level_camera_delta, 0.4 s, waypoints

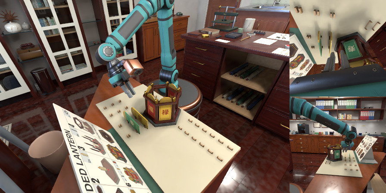R -88 410 596, 47 83 -29, 52 0 85, 18. Base. Camera 546, -3 58 81, 100 5 0

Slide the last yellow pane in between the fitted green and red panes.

R490530492478542476500 B500500500
